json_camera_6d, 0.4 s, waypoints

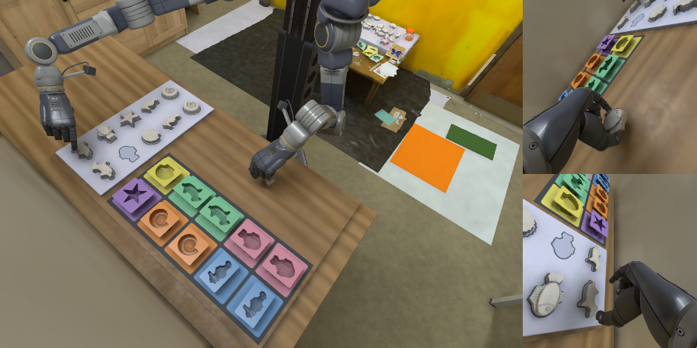R -568 -109 844, -28 61 74, 46 77 -45, 41, tips 15 8 124, 15 85 126, 6 43 74, -10 41 66, -22 39 59. L 8 -5 859, -7 54 84, 90 -34 29, 27, tips 15 -17 124, 15 -75 125, 7 -44 65, -10 -41 58, -21 -40 53. Base. Camera 783, 6 -53 -84
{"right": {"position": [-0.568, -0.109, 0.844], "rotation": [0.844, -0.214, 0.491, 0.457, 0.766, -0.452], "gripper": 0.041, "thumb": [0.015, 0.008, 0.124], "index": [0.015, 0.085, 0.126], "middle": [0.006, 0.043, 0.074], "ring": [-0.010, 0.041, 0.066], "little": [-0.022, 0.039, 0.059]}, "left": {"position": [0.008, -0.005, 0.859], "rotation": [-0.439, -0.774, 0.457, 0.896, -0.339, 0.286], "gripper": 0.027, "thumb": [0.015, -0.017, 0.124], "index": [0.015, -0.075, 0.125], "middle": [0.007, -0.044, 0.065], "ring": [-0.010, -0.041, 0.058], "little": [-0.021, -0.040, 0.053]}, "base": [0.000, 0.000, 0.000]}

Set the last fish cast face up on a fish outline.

{"right": {"position": [-0.569, -0.109, 0.844], "rotation": [0.844, -0.215, 0.491, 0.457, 0.766, -0.452], "gripper": 0.040, "thumb": [0.015, 0.008, 0.124], "index": [0.015, 0.085, 0.126], "middle": [0.006, 0.043, 0.074], "ring": [-0.010, 0.041, 0.065], "little": [-0.021, 0.039, 0.059]}, "left": {"position": [-0.052, -0.031, 0.840], "rotation": [-0.427, -0.779, 0.459, 0.902, -0.333, 0.274], "gripper": 0.013, "thumb": [0.016, -0.025, 0.123], "index": [0.016, -0.069, 0.124], "middle": [0.007, -0.045, 0.064], "ring": [-0.010, -0.041, 0.058], "little": [-0.021, -0.041, 0.052]}, "base": [0.000, 0.000, 0.000]}
